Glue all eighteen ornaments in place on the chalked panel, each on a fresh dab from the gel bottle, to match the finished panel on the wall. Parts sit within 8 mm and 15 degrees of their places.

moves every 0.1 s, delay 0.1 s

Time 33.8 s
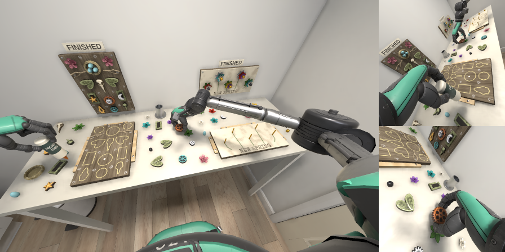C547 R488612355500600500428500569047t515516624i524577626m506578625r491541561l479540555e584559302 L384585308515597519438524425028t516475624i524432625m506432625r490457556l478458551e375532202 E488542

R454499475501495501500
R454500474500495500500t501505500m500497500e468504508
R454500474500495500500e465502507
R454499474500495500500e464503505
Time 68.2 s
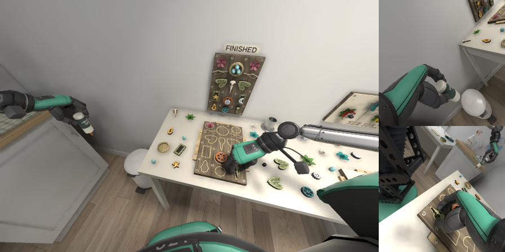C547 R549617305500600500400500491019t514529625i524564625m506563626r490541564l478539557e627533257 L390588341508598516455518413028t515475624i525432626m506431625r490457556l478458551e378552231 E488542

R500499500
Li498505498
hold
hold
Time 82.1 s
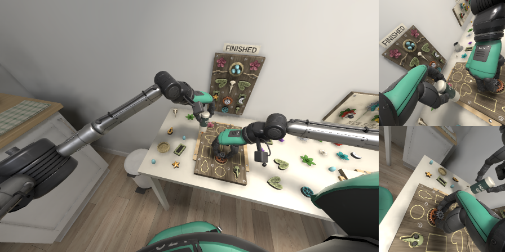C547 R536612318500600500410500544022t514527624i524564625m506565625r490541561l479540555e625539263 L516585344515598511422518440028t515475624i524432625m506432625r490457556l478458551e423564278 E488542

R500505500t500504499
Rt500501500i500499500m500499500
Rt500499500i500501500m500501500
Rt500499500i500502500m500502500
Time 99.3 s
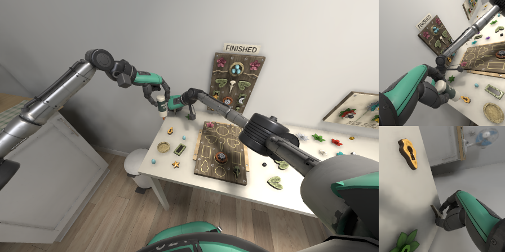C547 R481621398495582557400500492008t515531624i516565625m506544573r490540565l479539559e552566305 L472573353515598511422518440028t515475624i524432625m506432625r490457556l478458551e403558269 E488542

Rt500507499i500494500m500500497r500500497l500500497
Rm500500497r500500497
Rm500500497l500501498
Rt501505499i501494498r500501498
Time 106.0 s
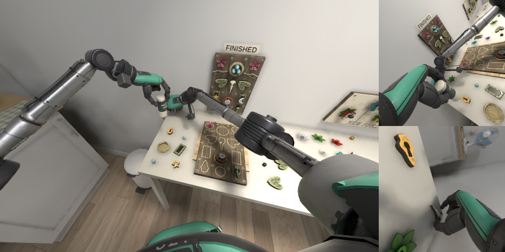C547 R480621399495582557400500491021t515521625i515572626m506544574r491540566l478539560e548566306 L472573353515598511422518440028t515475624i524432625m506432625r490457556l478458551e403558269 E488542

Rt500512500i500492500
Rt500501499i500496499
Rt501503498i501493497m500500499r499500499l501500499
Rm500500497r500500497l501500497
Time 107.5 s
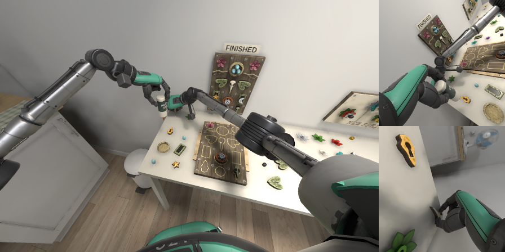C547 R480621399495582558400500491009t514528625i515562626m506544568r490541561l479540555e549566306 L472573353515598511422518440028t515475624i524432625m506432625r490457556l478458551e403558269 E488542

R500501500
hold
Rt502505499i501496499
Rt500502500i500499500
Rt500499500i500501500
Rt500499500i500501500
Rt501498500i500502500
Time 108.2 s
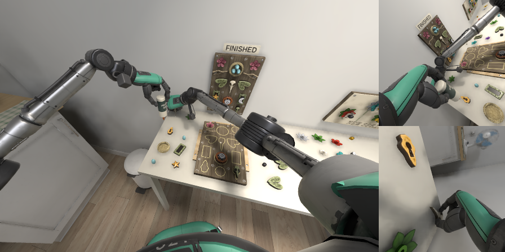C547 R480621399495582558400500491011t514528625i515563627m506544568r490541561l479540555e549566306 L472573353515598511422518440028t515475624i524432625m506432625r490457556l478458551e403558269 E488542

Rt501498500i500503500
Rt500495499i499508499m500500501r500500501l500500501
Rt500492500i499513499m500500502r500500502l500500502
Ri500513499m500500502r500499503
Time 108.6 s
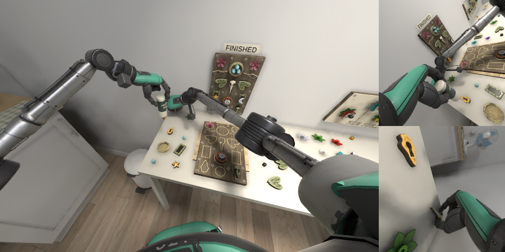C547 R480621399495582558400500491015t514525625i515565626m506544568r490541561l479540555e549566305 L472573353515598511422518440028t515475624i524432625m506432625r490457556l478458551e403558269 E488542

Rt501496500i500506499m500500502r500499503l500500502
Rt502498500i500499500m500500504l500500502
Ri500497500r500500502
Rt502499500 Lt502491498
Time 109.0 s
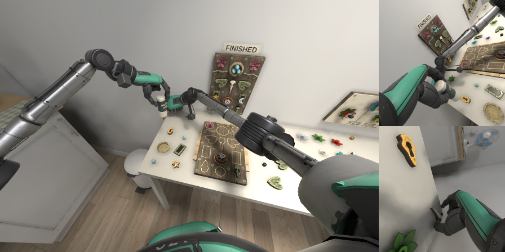C547 R480621399495582558400500491026t514519625i515576625m506544572r491540565l478540558e549566305 L472573353515598511422518440028t515475624i524432625m506432625r490457556l478458551e403558269 E488542

Ri500498500m500500501l500499501
hold
R500499500t502499499
R500495500
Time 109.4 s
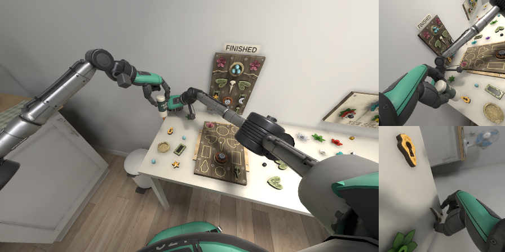C547 R480621399495582558400500491025t514518624i515573625m506544574r491540566l478539559e549566305 L472573353515598511422518440028t516475624i524432625m506432625r490457556l478458551e403558269 E488542

R500491499
R500487499500503500500t500502500
R500486499500505500500t499503501
R499491499500505500500
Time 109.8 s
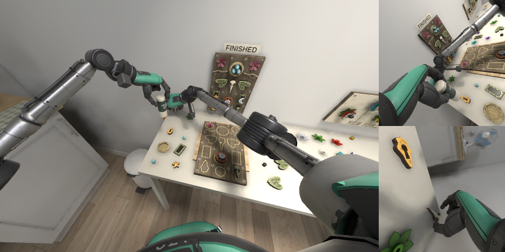C547 R480618399496582558400500493025t516518624i515573625m506544574r491540566l478539559e551566306 L472573353515598511422518440028t516475624i524432625m506432625r490457556l478458551e403558269 E488542

R500497500500504500500
Lt499491498
hold
hold
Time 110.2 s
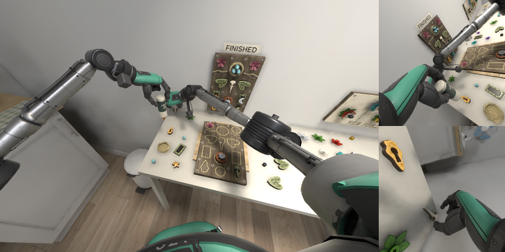C547 R480616399499582558400500499023t515521625i515573625m506544574r491540566l478539559e553565306 L472573353515598511422518440028t516475624i524432625m506432625r490457556l478458551e403558269 E488542

hold
hold
R500501500
R500502500
R500504500
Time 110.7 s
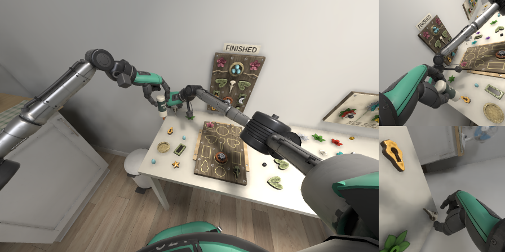C547 R480616399499582558400500499023t515521625i515573625m506544574r491540566l478539559e552566306 L472573353515598511422518440028t515475624i524432625m506432625r490457556l478458551e403558269 E488542

R501505500
R501505500
R500505500
R500506500
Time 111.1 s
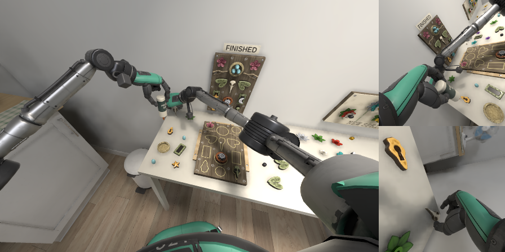C547 R480618399499582558400500499023t515521625i515573625m506544574r491540566l478539559e552566306 L472573353515598511422518440028t515475624i524432625m506432625r490457556l478458551e403558269 E488542

R500506500
R500505500
R500504500
R500505500
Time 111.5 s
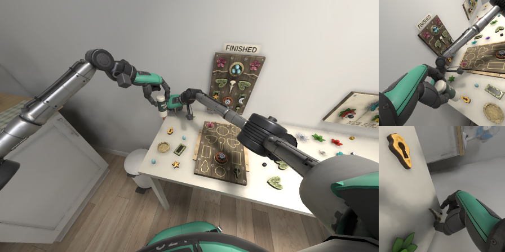C547 R480621399499582558400500498023t515521625i515573625m506544574r491540566l478539559e550567305 L472573353515598511422518440028t515475624i524432625m506432625r490457556l478458551e403558269 E488542

R500499500
hold
hold
hold
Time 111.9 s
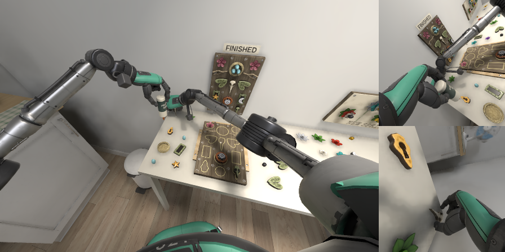C547 R480621399499582558400500498023t515521625i515573625m506544574r491540566l478539559e550567305 L472573353515598511422518440028t515475624i524432625m506432625r490457556l478458551e403558269 E488542

hold
hold
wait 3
R501500500499500500500
R501499501t500503500i500498500
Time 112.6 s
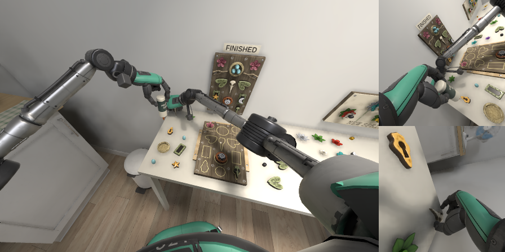C547 R480621399499582558400500498022t515521625i515573625m506544574r491540566l478539559e550567305 L472573353515598511422518440028t515475624i524432625m506432625r490457556l478458551e403558269 E488542

Rt500508500i500493500
Rt500512500i500489500
Rt500512500i500489500
Rt500501499i500496500
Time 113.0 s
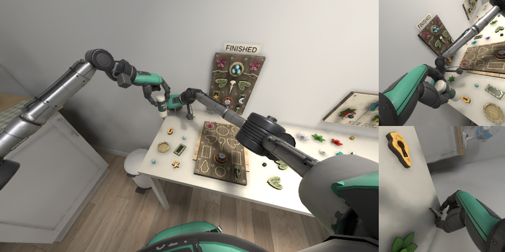C547 R481621399499582557400500499010t515530625i515565625m506544574r491540566l478539559e549566305 L472573353515598511422518440028t515475624i524432625m506432625r490457556l478458551e403558269 E488542

Rt501503499i501497499m500500499r499500499l501500499
Rt501503498m500500497r500500497l501500497
Rt501507499i501495499r500500497
Ri500495499m500500497r500500497
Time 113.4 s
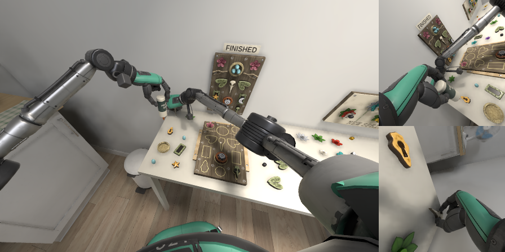C547 R481621399499582557400500498009t515530624i516564625m506544572r490540564l479539557e549566305 L472573353515598511422518440028t515475624i524432625m506432625r490457556l478458551e403558269 E488542

Rm500500497r500501498l500501498
hold
hold
R500494500
R502486499
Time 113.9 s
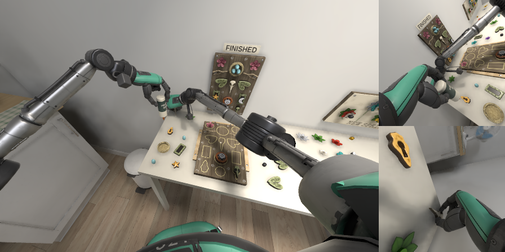C547 R481620399499582557400500498005t515533624i515563625m506544569r490541561l479540555e550566306 L472573353515598511422518440028t515475624i524432625m506432625r490457556l478458551e403558269 E488542

R508477492500501501500
R515473483500503501500i500498500r499501499
R524481475500505500500t499499501i500501501m500500506r500499505l500499504
R519492481t499500501i500498501r500499505
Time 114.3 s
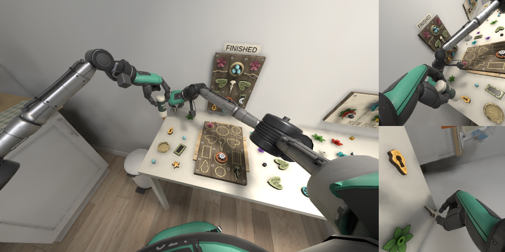C547 R485611395500582558400499502000t516536624i516559625m506544569r490541561l479540555e560567305 L472573353515598511422518440028t515475624i524432625m506432625r490457556l478458551e403558269 E488542

R507499492499501500500t500501500i500499500m500500504r500500503
Rt500501500i500499500r500500501
Ri500499500
hold
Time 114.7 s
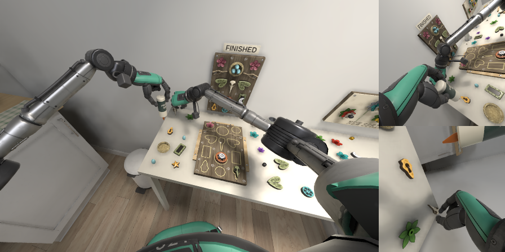C547 R489610391502582557400499504000t515536624i516558625m506544574r490540566l478539559e568568303 L472573353515598511422518440028t515475624i524432625m506432625r490457556l478458551e403558269 E488542

hold
hold
hold
hold
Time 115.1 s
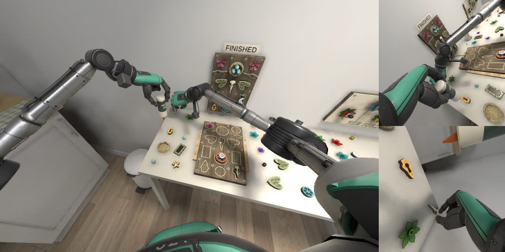C547 R489610391502582557400499504000t515536624i516558625m506544574r490540566l479539559e568568304 L472573353515598511422518440028t515475624i524432625m506432625r490457556l478458551e403558269 E488542

hold
hold
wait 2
R500494500
R498489501t500497500i500503500
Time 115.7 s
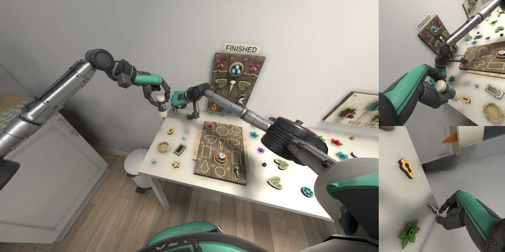C547 R489610391502582557400500504000t515536624i516558625m506544574r490540566l479539559e568568304 L472573353515598511422518440028t515475624i524432625m506432625r490457556l478458551e403558269 E488542

R491487509500499500500t500491500i499508500
R483492517500498500500t500486500i499514500
R481508518501497500500t500488500i499512500
R485523515501497500500
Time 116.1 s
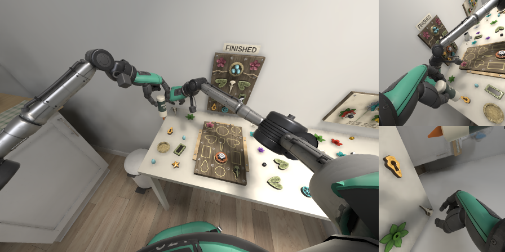C547 R484606396500582557400499502015t515526624i515568625m506544574r490540566l479539559e562565306 L472573353515598511422518440028t515475624i524432625m506432625r490457556l478458551e403558269 E488542

R491523509501497500500
R496514505
R499507501
hold
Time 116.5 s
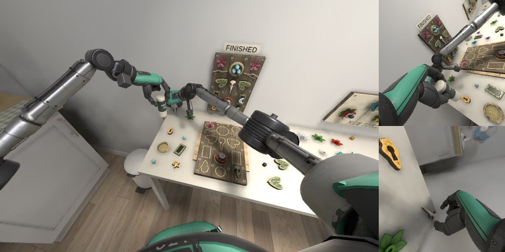C547 R480615400499582557400500498022t515521624i515572625m506544574r490540566l479539559e551565306 L472573353515598511422518440028t515475624i524432625m506432625r490457556l478458551e403558269 E488542

R500500499500500499500
hold
hold
hold
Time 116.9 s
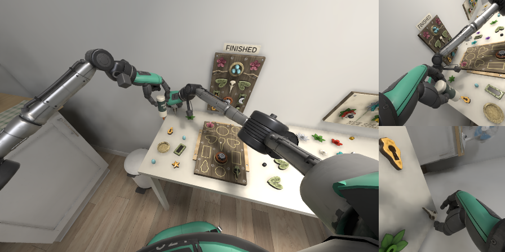C547 R480615400499582558400500498022t515521624i515573625m506544574r490540566l479539559e551565306 L472573353515598511422518440028t515475624i524432625m506432625r490457556l478458551e403558269 E488542

hold
hold
hold
R500499500
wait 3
R500500500
R500502499
R499504499
R500505500
R500505500
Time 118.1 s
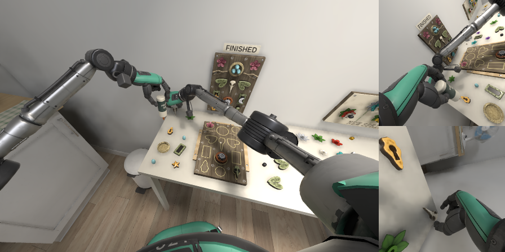C547 R480616400499582558400500498022t515521624i515573625m506544574r490540566l479539559e550565306 L472573353515598511422518440028t515475624i524432625m506432625r490457556l478458551e403558269 E488542

R500505499
R500506499
R501506500
R500505500
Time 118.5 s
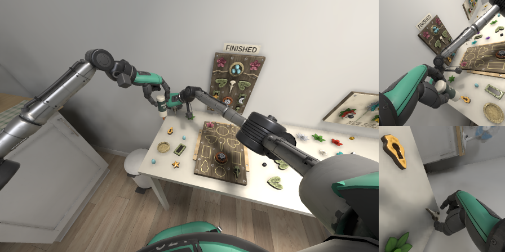C547 R480619400499582557400500498022t515521624i515573625m506544574r490540566l479539559e549566306 L472573353515598511422518440028t515475624i524432625m506432625r490457556l478458551e403558269 E488542

R500505500
R500505500
R500505500
R500499500
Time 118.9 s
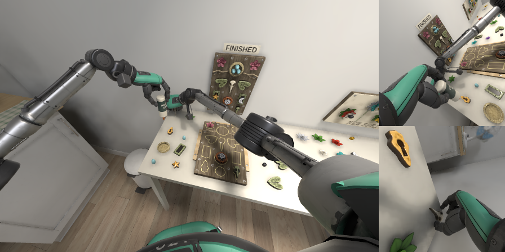C547 R480621400499582558400500498022t515521624i515573625m506544574r490540566l479539559e548566305 L472573353515598511422518440028t515475624i524432625m506432625r490457556l478458551e403558269 E488542

hold
hold
hold
hold
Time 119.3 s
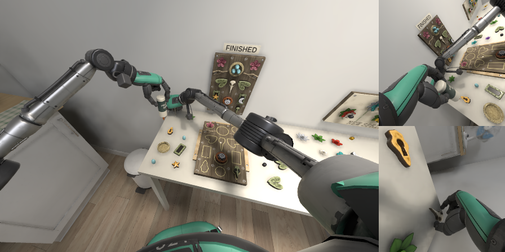C547 R480621400499582557400501498022t515521624i515572625m506544574r490540566l479539559e548566305 L472573353515598511422518440028t515475624i524432625m506432625r490457556l478458551e403558269 E488542

R500500499
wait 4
R500499499500499501500
Rt500504500i500497500
Rt500509500i500492500
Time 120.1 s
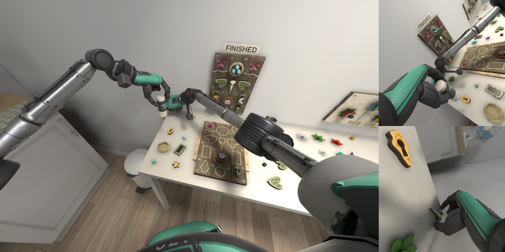C547 R480621399498582557400500497022t515521624i515572625m506544574r490540566l479539559e548567305 L472573353515598511422518440028t515475624i524432625m506432625r490457556l478458551e403558269 E488542

R500499499t500513500i500488500
Rt500512500i501488500
Rt501503499i501496499r500500499
Rt501502498i501497498m500500497r500501498l500500498
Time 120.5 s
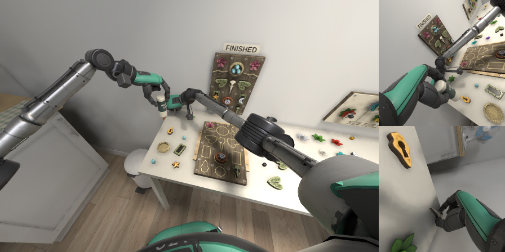C547 R480621399498582557400500497008t514530625i515564626m506543574r490540566l479539559e549567305 L472573353515598511422518440028t515475624i524432625m506432625r490457556l478458551e403558269 E488542

Rr500500497
R500500500t500507499i500494499m500500497r500500497l501500497
Rm500500497r500500497l501501498
hold
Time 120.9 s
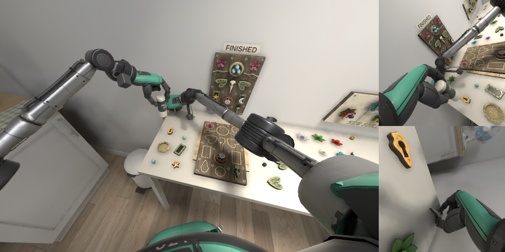C547 R480621399498582557400500497008t515530624i515563625m507544571r490540563l479539557e549567305 L472573353515598511422518440028t515475624i524432625m506432625r490457556l478458551e403558269 E488542

hold
hold
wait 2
R500494500
R502486499
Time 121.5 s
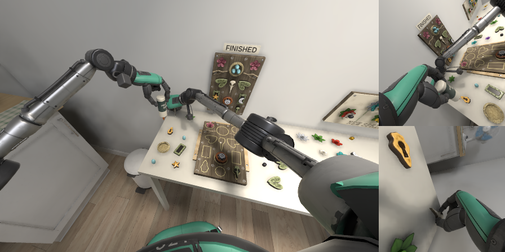C547 R480621399498582557400500497007t514531625i515563626m507544569r490540561l479540556e549567305 L472573353515598511422518440028t515475624i524432625m506432625r490457556l478458551e403558269 E488542

R507477493500501500500i501496499m500500499r499501499l500500499
R516473484500503500500
R524480475499504500500t500499501i500501501m500500506r500500505l500499504
R519492480499503500500t500499500i499501500
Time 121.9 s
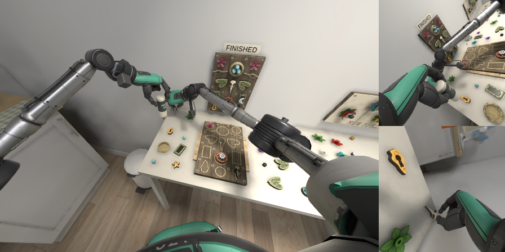C547 R485611395500582558400500500000t515536624i516557624m507544568r490541561l479540555e559567305 L472573353515598511422518440028t515475624i524432625m506432625r490457556l478458551e403558268 E488542

Rt500498501i499502501
Rt500501500i500499500r500500501
R499500500t500504499i500497499m500500498r500500498l500500499
Rt500501500i500499500m499500500r500500501l500500501
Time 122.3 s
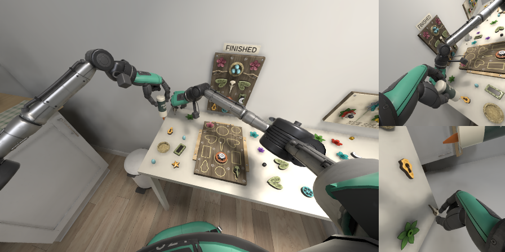C547 R488610391501582557400500502000t515536624i516558625m507544574r490540566l479539559e568569303 L472573353515598511422518440028t515475624i524432625m506432625r490457556l478458551e403558269 E488542

Rt500503499i500497499m500500499r500500499l500500499
Rm500500498r500500498l500500498
Rt500499500i500501500m500500501r500500501l501500500
Rt500501500i500499500m499500500r500500501l501500500
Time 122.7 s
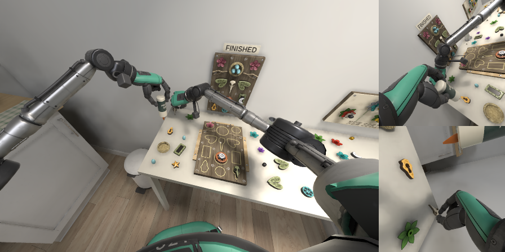C547 R488610391501582557400500502000t515539623i516555624m506544572r490540564l478539558e567569303 L472573353515598511422518440028t515475624i524432625m506432625r490457556l478458551e403558269 E488542

Rm500500498r500500499l500500499
Rr500500497
R500495500t500497501i500503501m501500500r499500500l501500500
R499489501t500495501i499505501m500500502r500500502l500500502
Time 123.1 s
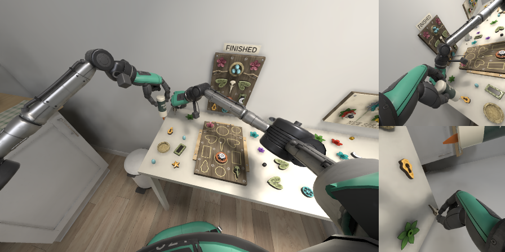C547 R488610391501582557400500502000t515539623i516554624m506544571r490540563l478539557e568569303 L472573353515598511422518440028t515475624i524432625m506432625r490457556l478458551e403558269 E488542

R493487510500503500500t500490501i499510501r500500502l500500502
R483490521500507500500t500487500i499513500m500500502r500500502
R479504525500510499500t500487500i499513500r500500501
R481521523500511499500m500500501
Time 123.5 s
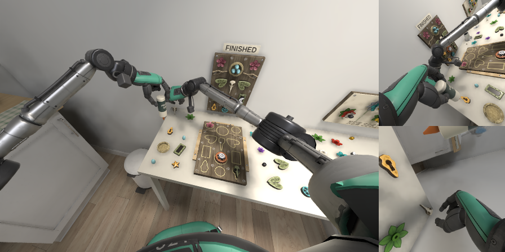C547 R483606398505582557400500509013t515527624i515566625m507544574r490540566l478539559e561566306 L472573353515598511422518440028t515475624i524432625m506432625r490457556l478458551e403558269 E488542

R487526516501509500500t500496500
R493519509501506500500
R498510504501503500500
R500503501
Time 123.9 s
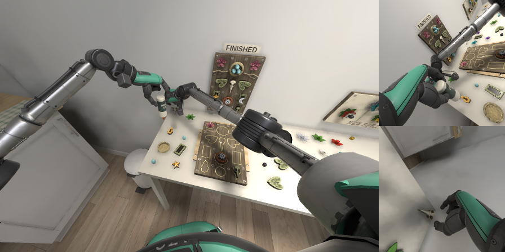C547 R479615403512582556402500521021t515521624i515572625m507544574r490540566l478539559e545564306 L472573353515598511422518440028t515475624i524432625m506432625r490457556l478458551e403558269 E488542

R500501499
hold
hold
hold
hold
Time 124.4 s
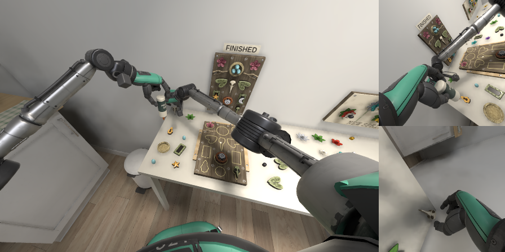C547 R479616403512582556402500521021t515521624i515572625m507544574r490540566l478539559e546564306 L472573353515598511422518440028t515475624i524432625m506432625r490457556l478458551e403558269 E488542

hold
R501502498
R502504498500499500500
R501505499
R500505499
R500505499
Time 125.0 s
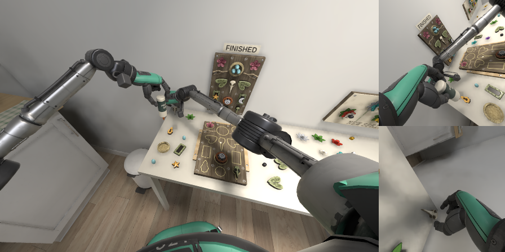C547 R479617403511582556402500520021t515521624i515572625m507544574r490540566l478539559e546565306 L472573353515598511422518440028t515475624i524432625m506432625r490457556l478458551e403558269 E488542

R500505500
R500505500
R500505500
R500505500
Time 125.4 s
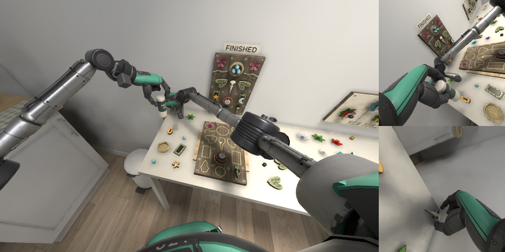C547 R479620403511582556402500520021t515521624i515572625m507544574r490540566l478539559e545565305 L472573353515598511422518440028t515475624i524432625m506432625r490457556l478458551e403558269 E488542

R500505500
R500505500
R500499500
R501499500
